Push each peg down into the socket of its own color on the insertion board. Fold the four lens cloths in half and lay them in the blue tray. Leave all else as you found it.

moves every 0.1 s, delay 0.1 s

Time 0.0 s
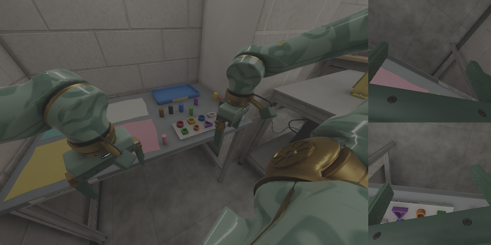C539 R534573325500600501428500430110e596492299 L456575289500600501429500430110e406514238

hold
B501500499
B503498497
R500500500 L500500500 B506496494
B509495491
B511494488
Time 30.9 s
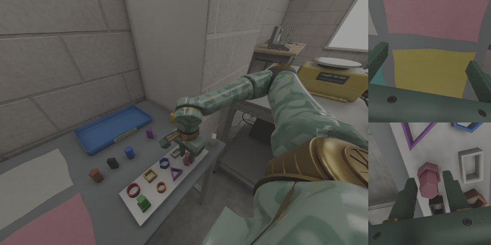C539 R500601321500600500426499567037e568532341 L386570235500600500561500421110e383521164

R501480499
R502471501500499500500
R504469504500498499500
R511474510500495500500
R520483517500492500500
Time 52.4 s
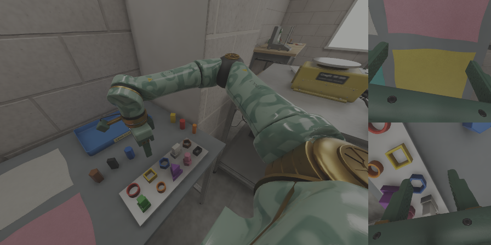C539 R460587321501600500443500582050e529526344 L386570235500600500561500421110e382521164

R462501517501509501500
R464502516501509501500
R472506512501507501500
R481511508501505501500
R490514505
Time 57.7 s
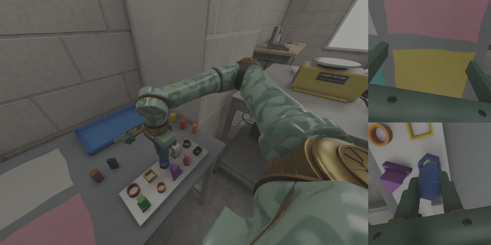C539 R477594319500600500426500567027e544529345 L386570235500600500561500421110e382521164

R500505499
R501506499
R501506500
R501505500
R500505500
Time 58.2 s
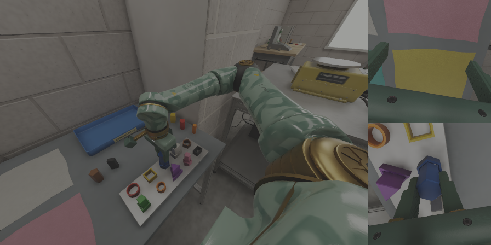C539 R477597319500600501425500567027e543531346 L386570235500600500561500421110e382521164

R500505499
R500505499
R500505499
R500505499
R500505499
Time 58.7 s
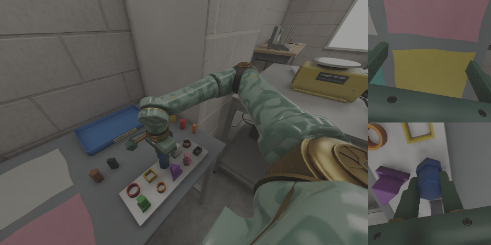C539 R477600319500600501426500567027e543533346 L386570235500600500561500421110e382521164

R500505499
R500505499
R500505499
R500500500
hold
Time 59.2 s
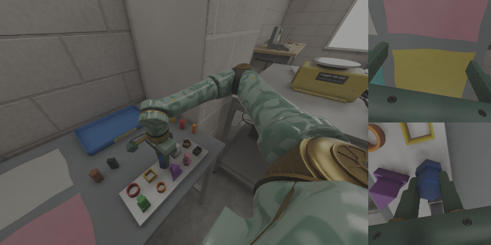C539 R477602319500600501426500567027e542533346 L386570236500600500561500421110e382521164

hold
hold
hold
hold
R500500499500500500510
hold
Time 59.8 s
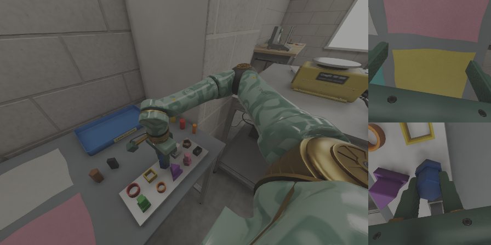C539 R477601319501600501425500567028e543533346 L386570235500600500561500421110e382521164

hold
hold
R500491499
R500480499
R499471500500501501500
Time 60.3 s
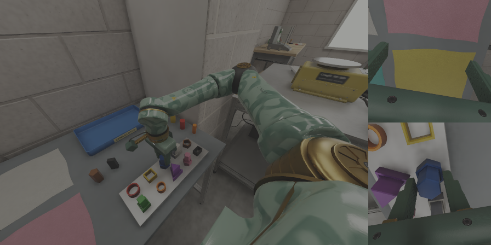C539 R477598319500600501425500567037e543531346 L386570235500600500561500421110e383521164

R496469500500502500500
R485475499500505500500
R474483499500509500500
R464492499500513500500
R458498499500516500500
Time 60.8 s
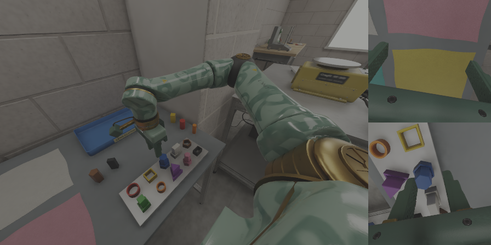C539 R469587319500600500432500574037e538526345 L386570235500600500561500421110e383521164

R455501499500516500500
R455501499500516501500
R455501499500517501500
R455501499501517501500
R454501499501516501500
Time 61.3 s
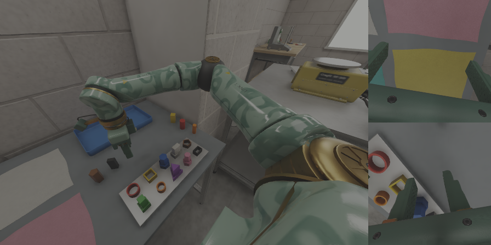C539 R443587318501600500460500592037e512527339 L386570235500600500561500421110e382521164

R456502499501515501500
R465505499500513501500
R476509499500509502500
R488513500501505502500
R496514500
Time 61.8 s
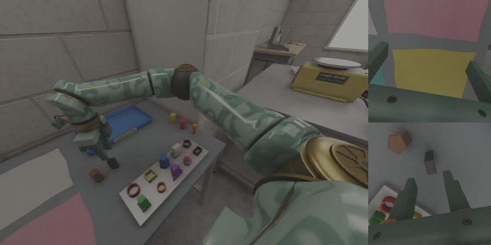C539 R427591318500600500479500598037e498531332 L386570235500600500561500421110e383521164

R500509500
hold
R500500500500500500500
hold
hold
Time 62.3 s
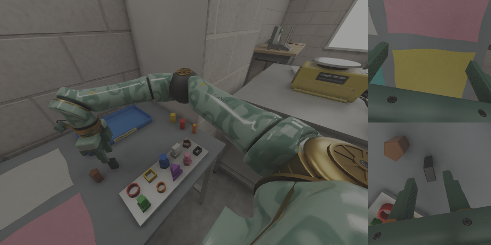C539 R427593318499600500480500598037e498532332 L386570235500600500561500421110e382521164

R501510500500499500500
R502521500
R502527500500499500500
R502525499499499500500
R501516499
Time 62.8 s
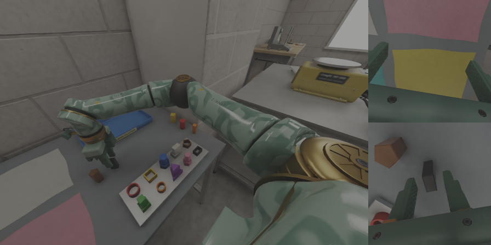C539 R427603318500600500478500598037e498538332 L386570235500600500561500421110e383521164

hold
hold
hold
R501499500501500500463
hold
hold
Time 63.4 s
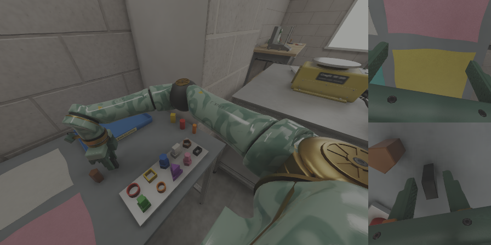C539 R427605318500600500478500598017e498539332 L386570235500600500561500421110e383521164

hold
hold
hold
R500490500
R500480500
R500470500
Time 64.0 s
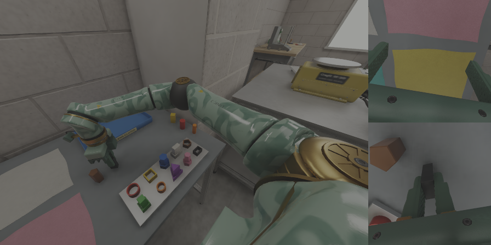C539 R427601318500600500478500598014e498537332 L386570235500600500561500421110e383521164

R501464500
R504461500499499500500
R508463501500498500500
R518472503500496500500
R528483505500494499500
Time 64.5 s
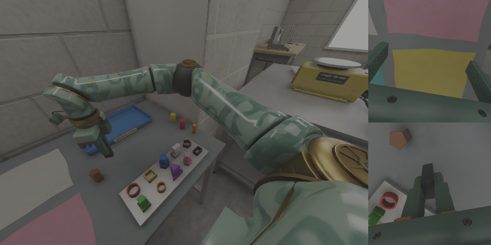C539 R431583319499600500475499597014e503526333 L386570236500600500561500421110e383521164

R538492508499493499500
R543497508499492499500
R545499508500491500500
R546500508500490500500
R546500508500490499500
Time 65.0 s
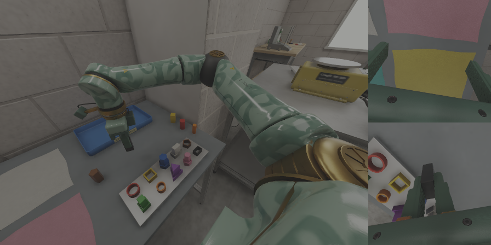C539 R453581323499600500460499592014e523524342 L386570235500600500561500421110e383521164

R546500508499491499500
R545500509499491499500
R546500509500491499500
R546500508500491499500
R545500508500491499500
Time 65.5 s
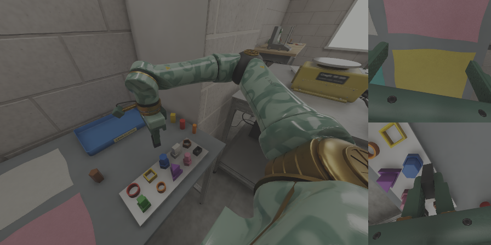C539 R476581327499600500445500584014e547524344 L386570235500600500561500421110e382521164

R545500508500490499500
R545500508500490499500
R546500508500491499500
R545500508500491500500
R543502508500491500500
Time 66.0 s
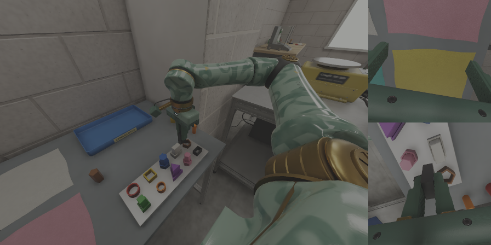C539 R500581332499600500432499573014e573528339 L386570235500600500561500421110e382521164

R538506507500492499500
R526515505500495499500
R513521502
R505521501500499499500
R502517500
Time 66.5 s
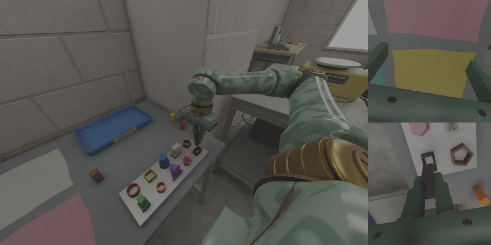C539 R512589334500600500426500567014e584534334 L386570235500600500561500421110e383521164

R501509500
hold
R500500500
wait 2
R500501499
R500503499
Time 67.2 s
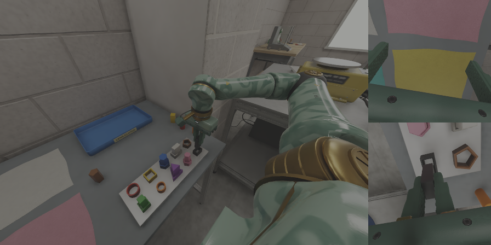C539 R512591334500600500426500567014e584535334 L386570235500600500561500421110e382521164

R500505500
R501505500
R501505500
R501505499
R500506499
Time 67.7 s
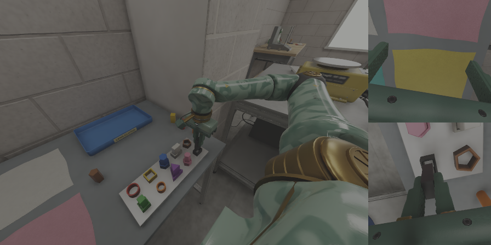C539 R512594334500600500426500567014e584535334 L386570235500600500561500421110e382521164

R500506500
R500505500
R501505500
R500505499
R500505499
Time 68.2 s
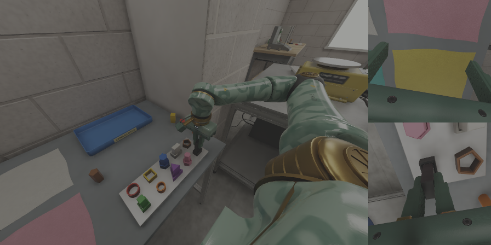C539 R512597334500600500426500567014e584536334 L386570235500600500561500421110e382521164

R500505499
R500505499
R500505500
R500506500
R500506499
